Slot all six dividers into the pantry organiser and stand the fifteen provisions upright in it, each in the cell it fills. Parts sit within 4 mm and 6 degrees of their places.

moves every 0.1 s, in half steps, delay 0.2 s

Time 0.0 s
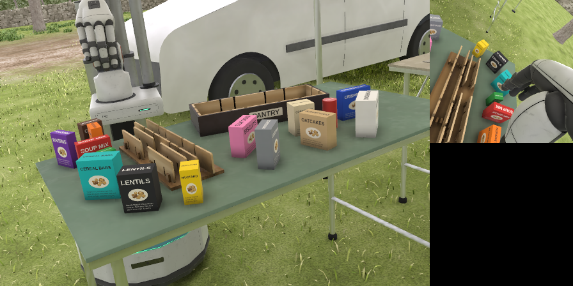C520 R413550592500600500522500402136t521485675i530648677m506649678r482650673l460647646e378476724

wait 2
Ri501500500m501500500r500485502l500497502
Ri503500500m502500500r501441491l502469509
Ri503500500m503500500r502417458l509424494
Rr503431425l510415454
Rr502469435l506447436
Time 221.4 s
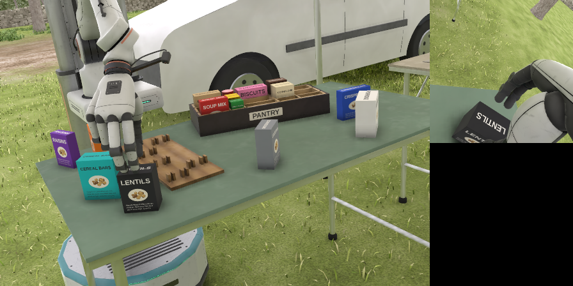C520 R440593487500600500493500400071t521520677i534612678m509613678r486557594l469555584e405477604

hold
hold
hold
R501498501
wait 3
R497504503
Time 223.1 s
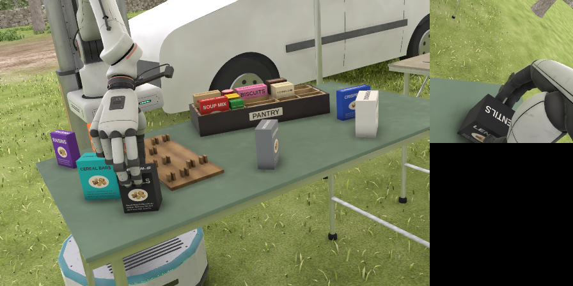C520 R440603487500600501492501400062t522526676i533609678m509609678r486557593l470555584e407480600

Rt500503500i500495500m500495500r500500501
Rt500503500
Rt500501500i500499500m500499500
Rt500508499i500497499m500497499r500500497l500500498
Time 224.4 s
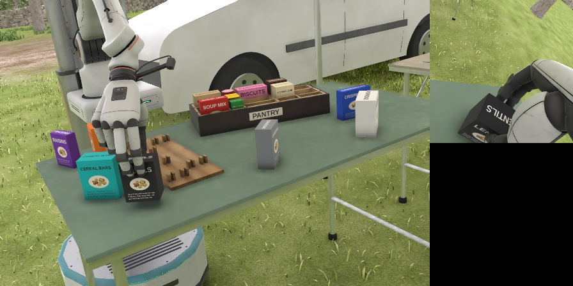C520 R444594492500600500493500400051t521531676i533603678m509603678r486558585l470557576e407474608

R571474587501494501500
R573482588
R573484588501496499500r500502499l500501499
R571484590501494499500
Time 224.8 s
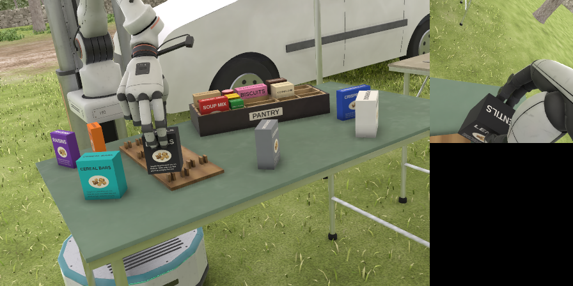C520 R459587509499600499497499400051t521531676i533603678m509603678r486558581l469559573e409468620

R571482590503494500500
R573482591503494500500r500502499
R573484591
R573484591501496499500
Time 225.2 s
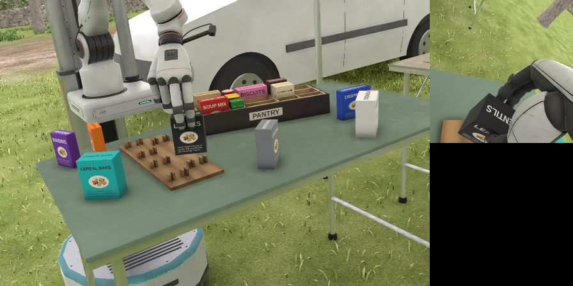C520 R475584528499600499500499400051t522531676i533603678m509603678r486560580l469560572e412465629

R573484588503494500500
R573482588504494499500
R574482590503494497500
R573482591501494499500
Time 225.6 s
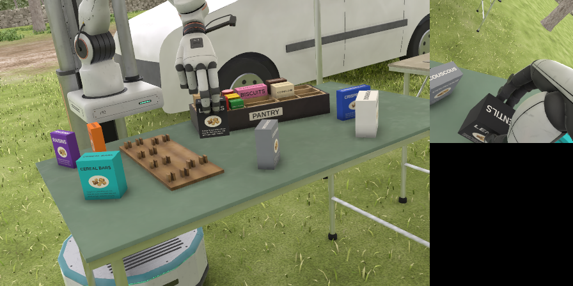C520 R491581548499600499503499400051t522531676i533603678m509603678r486561579l469560572e414464636

R571482590
R571484590503496500500
R573482591503494500500
R571482590501494499500
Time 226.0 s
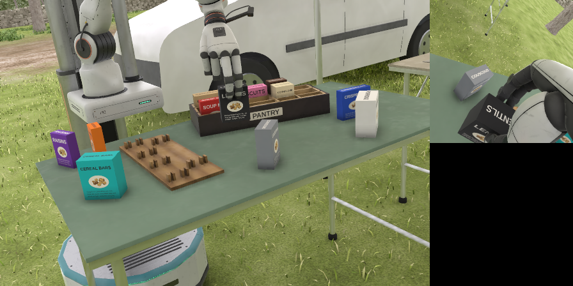C520 R507578567499600499506499400051t522531676i533603678m509603678r486561579l469560572e419464641

R571482590501494499500
R570484588503494500500
R573482588
R571482590501496499500
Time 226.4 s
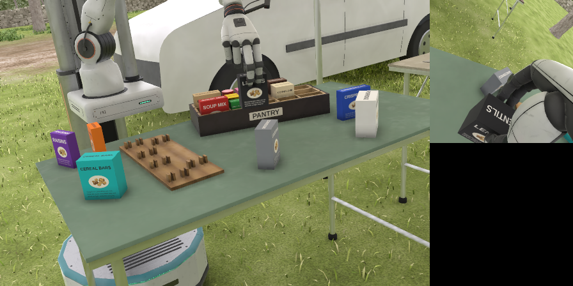C520 R523574587499600499510499401051t522531676i533603678m509603678r486561579l469560572e426467646

R571482590501494499500
R570482588501494499500
R571482587501494499500
R570486585501494499500
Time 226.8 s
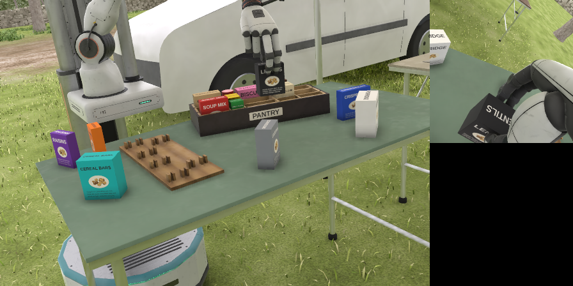C520 R539571606499600499513499401051t522531676i533603678m509603678r486561579l469560572e435472652

R570488588501494499500
R571492590
R570496588501496499500
R563502578501494499500
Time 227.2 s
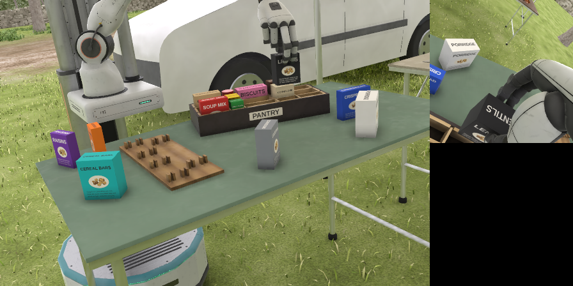C520 R555569626499600499517499401051t522531676i533603678m509603678r486561579l469560572e447481659

R553506568
R534510545
R518512525503498497500
R505506509
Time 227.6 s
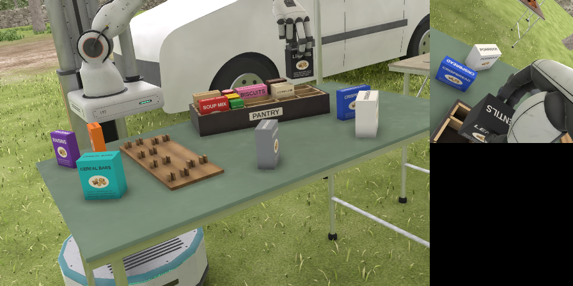C520 R569571642499600499519500402051t522531676i533603678m509603678r486561579l469560572e456492665

hold
hold
hold
hold
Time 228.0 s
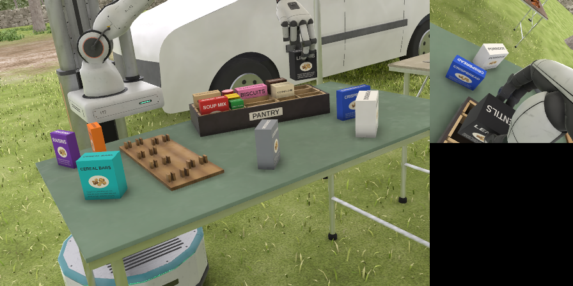C520 R571573644499600500520500402051t522531676i533603678m509603678r486561579l469560572e457493665

hold
R497494497
hold
R496496498
hold
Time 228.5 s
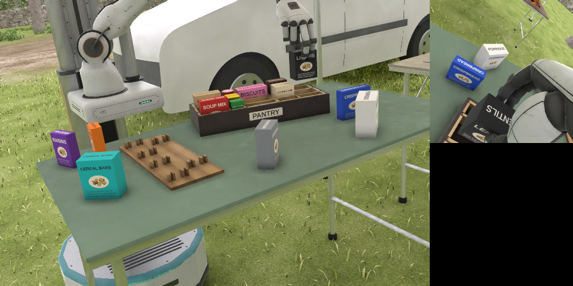C520 R571572644500600500520501402051t522531676i533603678m509603678r486561579l469560572e457493665

hold
R497496500
R497500500
R497510500
R496522501
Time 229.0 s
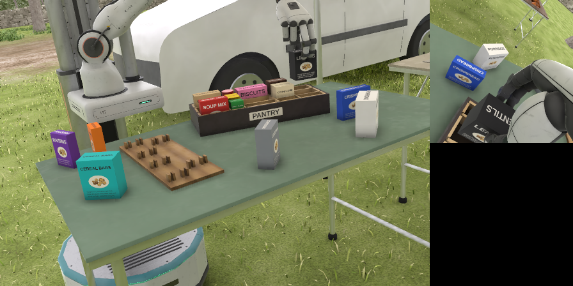C520 R571573644500600500520501402051t522531676i533603678m509603678r486561579l469560572e457493665

R497532500
R497538500
R497536500t500518497m500491498
R497528500
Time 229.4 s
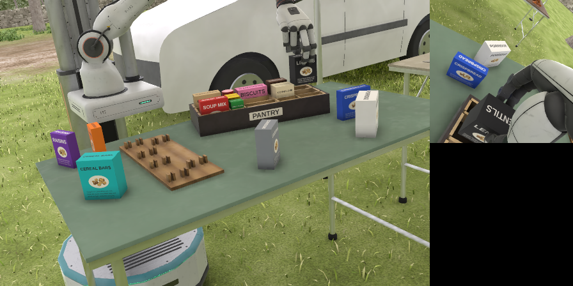C520 R570579644499600500520501402051t522531676i533603678m509603678r486561579l469560572e458494665

R497518500
R497514500
R497508500
R497502500
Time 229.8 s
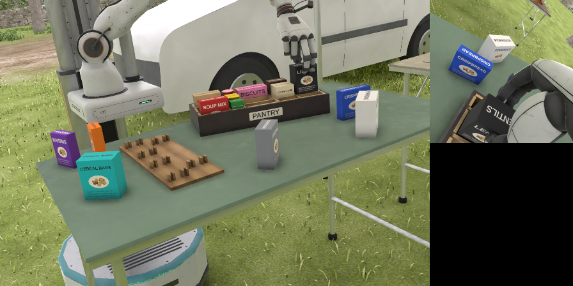C520 R570586644499600500520500402051t521531677i533603678m509603678r486561579l469560572e459496665

hold
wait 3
R497494503
hold
hold
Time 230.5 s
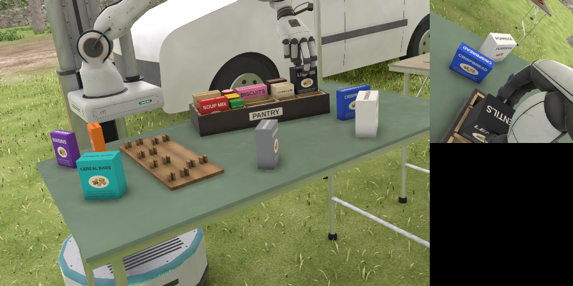C520 R570587644500600500520501402051t521531677i533603678m509603678r486561579l469560572e459496665

hold
R499500499
R499508499
R497524500
R497536500500502500500
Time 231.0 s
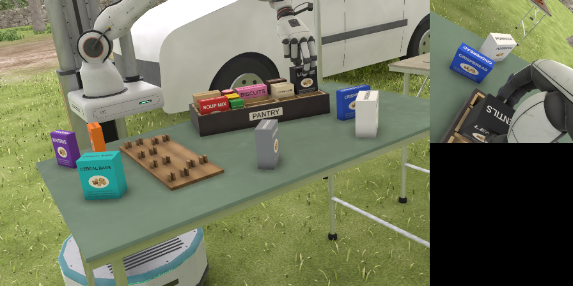C520 R571588644500600500520500402051t521531677i533603678m509603678r486561579l469560572e459497665

R497542500
R497540500500500500500
R497526500
R497514500t501514497i499493499m500493498
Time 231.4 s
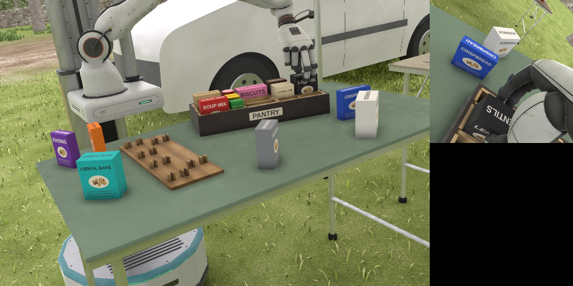C520 R571597644499600500519501402051t521531677i533603678m509603678r486561579l469560572e462500665

R497504500t500505500i500498500m500498500
Rt500499500i500501500m500501500
Rt500499500i500501500m500501500
Rt500498500i500502500m500502500
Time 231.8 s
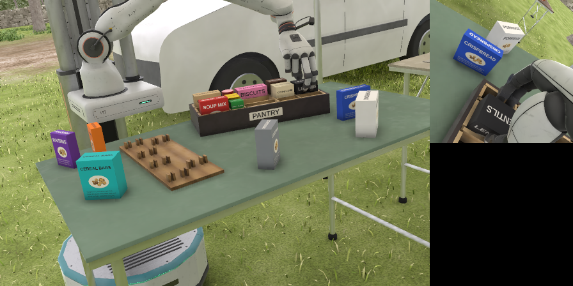C520 R570600644499600500519501402053t521530677i533604678m509604678r486561579l469560572e462501665

Rt500498500i500502500m500502500
Rt500495500i500505500m500505500r500499502l500499502
Ri500504500m500503500
Ri500502500r500497508l501497507
Rr500498505l501498504
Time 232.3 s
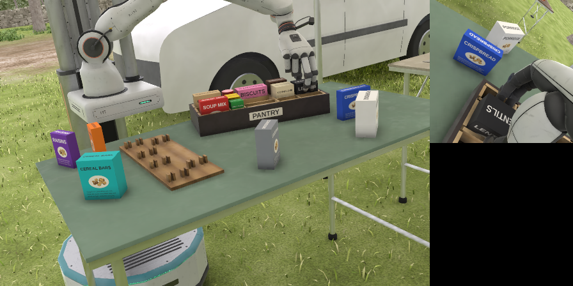C520 R570600644499600500519501402064t521524677i534609678m509609678r486560581l468559573e462501665

R497494500t501498500i500502500m500502500r500498509l501498507
R494482497500502500500t501493500i500507500m500507500r500499507l501499506
R490464493t500487500i500513500m500513500r500499506l501499506
R476446481500508500500t500484500i500516500m500516500
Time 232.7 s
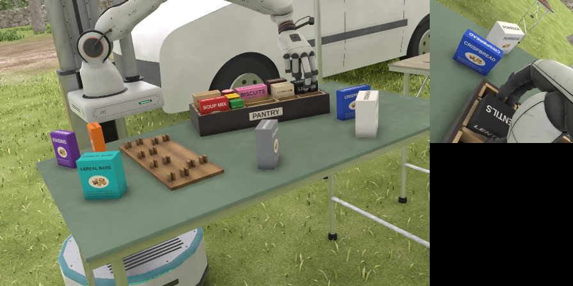C520 R570599644499600500519501402069t521521677i534612678m509612678r486557591l469556582e462500665

R457438466500514500500t500483500i500516500m500516500
R439450450500520500500
R425470439501526501500
R417488430500528503500
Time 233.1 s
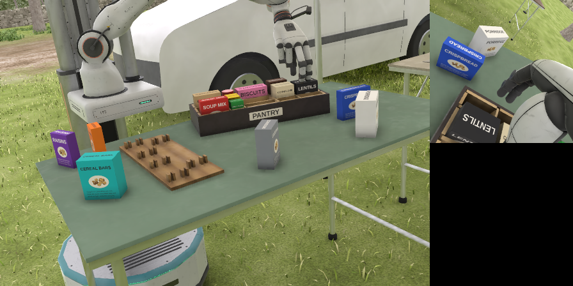C520 R562588637500600501509501400109t521502677i534631678m509631678r486557593l470555585e455490662

R413496426499530501500
R410500426499530501500
R410500426500532503500
R410500426500532503500
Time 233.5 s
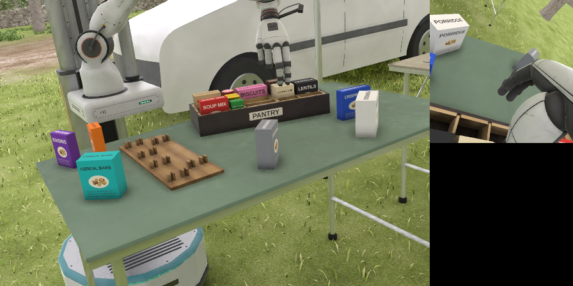C520 R544586621501600501487501401111t521500677i534632678m509632678r486557593l470555585e447481656

R410500426498530504500
R409500424497530503500
R411500427499530501500
R410500426500532503500
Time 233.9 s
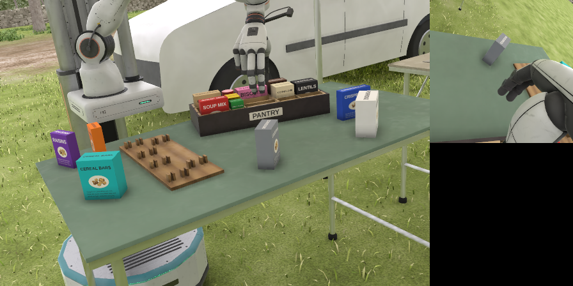C520 R524586605500600501465501406111t521500677i534632678m509632678r486557593l470555585e439475650

R410500426500532503500
R410500426497530503500
R410500426497530503500
R410500426500532503500
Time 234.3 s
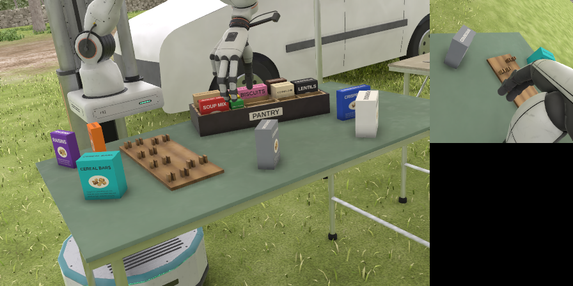C520 R505586588501600501444501417111t521500677i534632678m509632678r486557593l470555585e432471644

R410500426500532503500
R410500426499530501500
R409500424499530501500
R409500424497532503500
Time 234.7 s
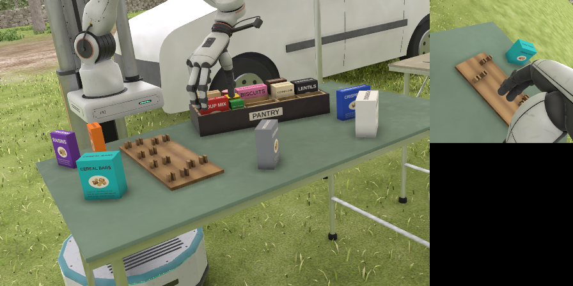C520 R486587572501600501426501432111t521500677i534632678m509632678r486557593l470555585e426469637

R411500427497532503500
R410500426499530501500
R411500424499530501500
R411500424499530501500
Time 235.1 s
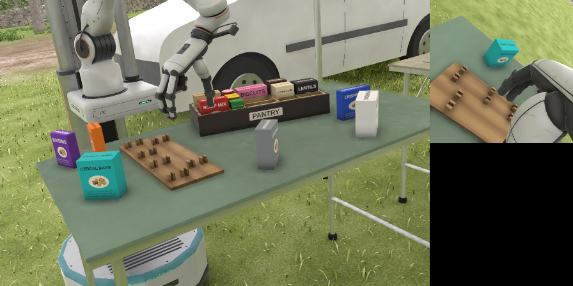C520 R466587556501600501413501451111t521500677i534632678m509632678r486557593l470555585e422469630

R411500427499530501500
R410500428499530501500
R411500427497530503500
R411500427498530504500
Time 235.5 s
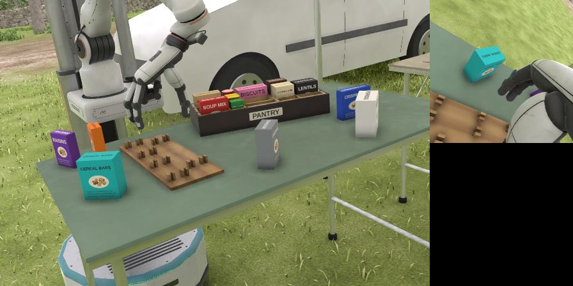C520 R447587540501600501404501473111t521500677i534632678m509632678r486557593l470555585e418471620

R411500427499530501500
R410500426499530501500
R413500428499530501500
R420506433499528501500
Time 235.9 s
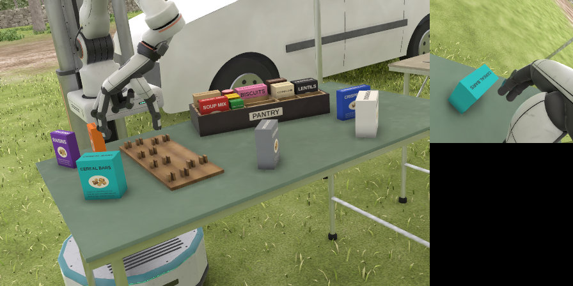C520 R428587523501600501400501496111t521500677i534632678m509632678r486557593l470555585e414476609

R429510443499524501500
R450514462499516501500
R474514481499508501500
R490508493
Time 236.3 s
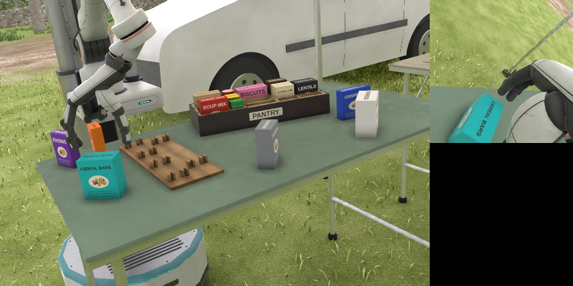C520 R413589511501600502401500514111t521500677i534632678m509632678r486557593l470555585e410483598

hold
hold
hold
hold
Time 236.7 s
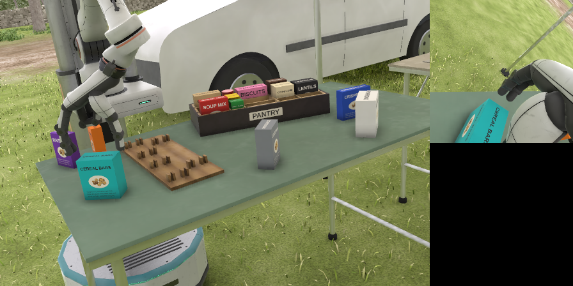C520 R412591510500600501401500515111t521500677i534632678m509632678r486557593l470555585e410484597

hold
R500500503
hold
R501500501
hold
